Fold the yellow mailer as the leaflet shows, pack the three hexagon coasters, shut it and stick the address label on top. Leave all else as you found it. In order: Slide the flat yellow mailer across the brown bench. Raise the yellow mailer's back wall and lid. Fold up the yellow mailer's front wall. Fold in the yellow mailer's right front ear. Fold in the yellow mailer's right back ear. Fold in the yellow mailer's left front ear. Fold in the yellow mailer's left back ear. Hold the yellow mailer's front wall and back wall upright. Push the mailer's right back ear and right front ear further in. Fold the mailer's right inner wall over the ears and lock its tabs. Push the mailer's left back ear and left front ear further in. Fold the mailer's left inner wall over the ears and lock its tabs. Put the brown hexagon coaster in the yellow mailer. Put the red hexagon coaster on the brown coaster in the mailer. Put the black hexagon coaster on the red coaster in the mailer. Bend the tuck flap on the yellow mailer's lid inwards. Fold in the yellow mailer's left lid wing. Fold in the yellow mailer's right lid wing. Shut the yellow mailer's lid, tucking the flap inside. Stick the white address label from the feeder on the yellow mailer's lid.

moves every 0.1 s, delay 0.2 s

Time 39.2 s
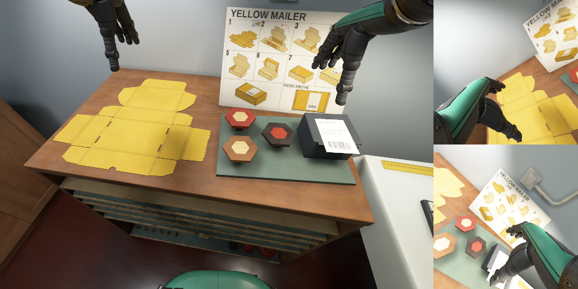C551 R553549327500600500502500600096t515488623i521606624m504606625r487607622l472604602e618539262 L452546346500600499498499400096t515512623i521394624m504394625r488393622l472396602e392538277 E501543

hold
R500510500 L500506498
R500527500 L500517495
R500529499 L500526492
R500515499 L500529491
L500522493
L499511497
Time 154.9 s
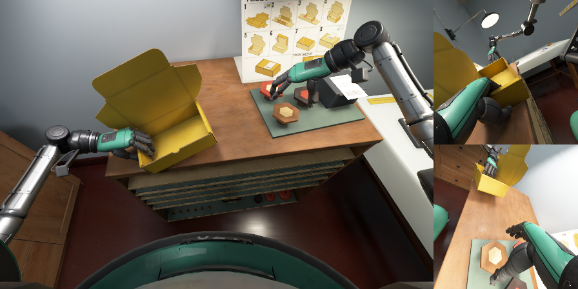C557 R558602354500600500404500528096t515490624i521604625m504604625r487605622l472604603e600572272 L446630317557582496420554474006t516461622i521441625m504441624r488439621l473435609e403590235 E500554

L501507500t498503501i500505498m500501500
Li500505498
Lt498504501
hold
Lr500499500
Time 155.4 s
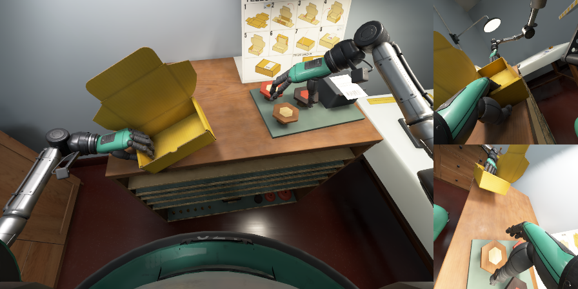C557 R558602354500600500404500528096t515490624i521604625m504604625r487605622l472604603e600572272 L446630317561580497423558475006t517460622i521439625m504440624r488438621l473435609e404591236 E500554

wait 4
R500500502
hold
hold
R499501501
hold
L502506500499499504500t498501501i500507498m500502500
L503505500500498510500t498498500i500509497m500503499
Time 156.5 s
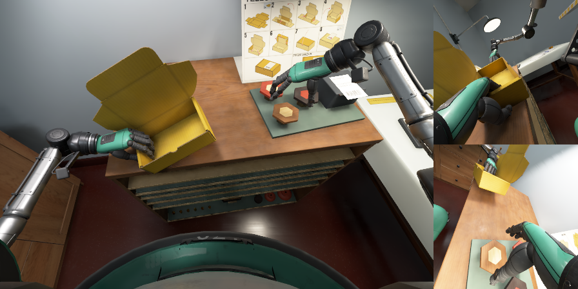C557 R558602354500600500404500528096t515490624i521604625m504604625r487605622l472604603e600572272 L446630317560580497423558475006t517460622i521439625m504440624r488437621l473435609e404591236 E500554

L504503499501497515500
L504502499501497517500e487491489
L504501499502496517500e486490491
L503501499502496517500
L503500498502497517500
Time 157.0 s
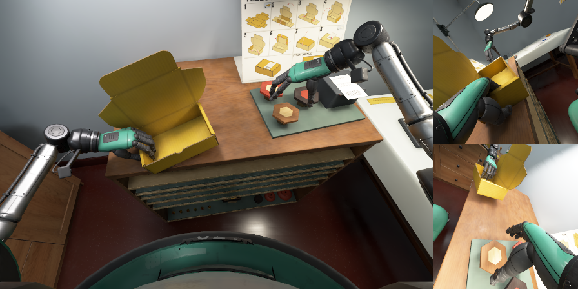C557 R558602354500600500404500528096t515490624i521604625m504604625r487605622l472604603e600572272 L446630317545589500414544473005t517460622i521440625m504441624r488437621l473435609e400588232 E500554

L502500498502497517500
L503501499501498517500
L503504500498499518500t499496499m501503499
L502505500497499515500
hold
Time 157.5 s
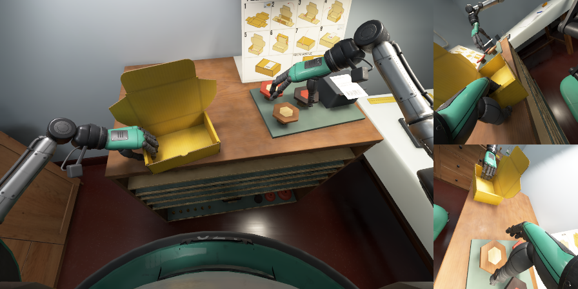C557 R558602354500600500404500528096t515490624i521604625m504604625r487605622l472604603e600572272 L447630317517598504406517469006t516462623i521441625m504441624r488437621l473435609e394583231 E500554

L498506499499500503500t499493498
hold
L498506499
hold
hold
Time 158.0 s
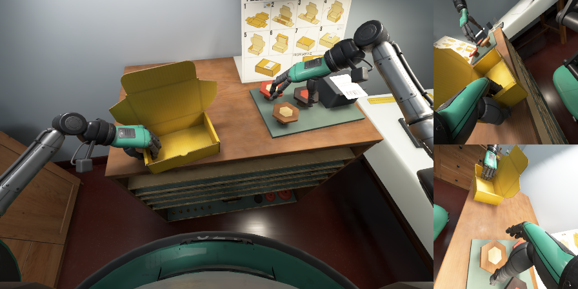C557 R558602354500600500404500528096t515490624i521604625m504604625r487605622l472604603e599572272 L447630317504600501405504468006t515463623i521442624m505442624r488437621l473435609e393582234 E500554

R499499500
hold
Lt501493498
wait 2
R500517500 L498504499t502482493i499511496m500505498r500502500
R501533500500499500500 L498502499t504469484i499519492m500509496r500504499l500501500
R501539499 Lt505464479i498522490m500511495r500505499
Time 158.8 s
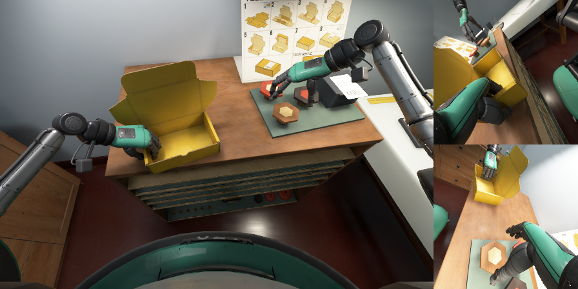C557 R558602354500600500404500528096t515490624i521604625m504604625r487605622l472604603e599572272 L447630317504600501405504468006t516462623i521442624m505442624r488437621l473435609e393582234 E500554

R501531500 L499501500i497523489m500511494r500504499l500502500
R500518499 L497501502500502501500i495522490m500511494r500503499
L495501505500505501500r500503499
L493501510500507500500l500501500
R500500501 L492501512500508500500
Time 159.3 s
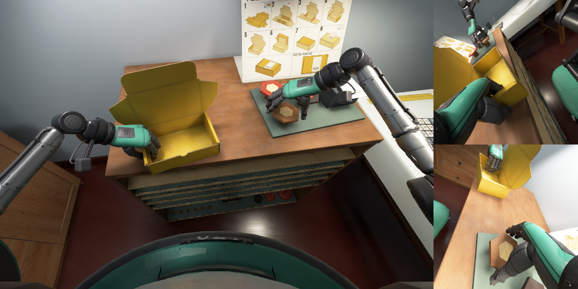C557 R558617354500600500404500527096t515490624i521604625m504605625r487605622l472604603e598576270 L446630317504600501405504470003t516460623i522443624m504442624r487442620l473437609e392582234 E500554

L491501512501508501500i498524489l500501500
L491501512501507501500
L493501511501507501500
L494501509500506501500
hold
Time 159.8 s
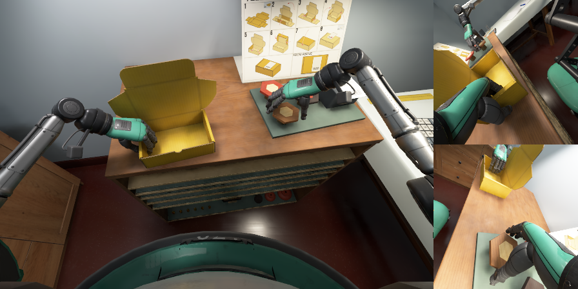C557 R558617354500600500404500527096t515490624i521604625m504605625r487605622l472604603e598576269 L442630323504600500402504483003t517460623i522442625m503443624r487443620l473438609e394581242 E500554

Ll500501500
L500501500
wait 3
Rt500507501i500495501m500495500r500495500l500497502
hold
Rt500506500i500494500m500495500r500495500l500497502
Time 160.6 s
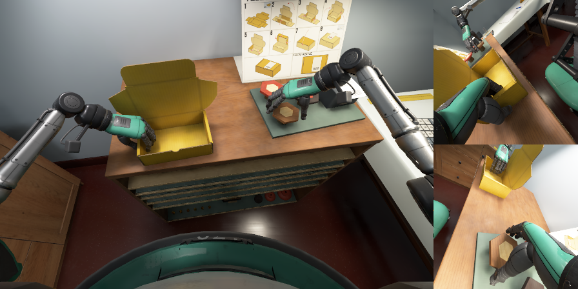C557 R558617354500600500404500527096t515490624i521604625m504604625r487605622l472604603e598576269 L441630325504600500401504487003t516461623i522443625m503443623r487443620l473439609e394581245 E500554

Rt500504500i500496500m500495500r500495500l500497502
Rt500504500i500496500m500495500r500495500l500497502
Rt500505500i500496500m500495500r500495500l500496502
Rt500505500i500496500m500495500r500495500
Rt500501500i500501500m500499500r500495500l500495502
